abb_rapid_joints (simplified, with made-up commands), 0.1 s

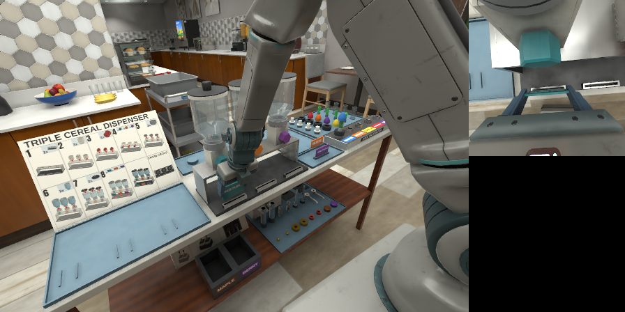R joints -29 30 -15 125 33 6 -19, 524 121 79, 35 4 -94, 7 -100 -1, 79. Torso joints 527. Base. Camera 42 337 502, 78 -37 -50, -47 -88 -7
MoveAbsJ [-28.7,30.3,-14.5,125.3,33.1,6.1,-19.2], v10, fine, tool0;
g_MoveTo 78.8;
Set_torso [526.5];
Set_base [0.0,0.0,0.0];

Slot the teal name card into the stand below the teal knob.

MoveAbsJ [-27.3,31.4,-13.1,125.1,33.2,4.9,-19.7], v60, fine, tool0;
g_MoveTo 71.3;
Set_base [-0.1,0.0,0.0];
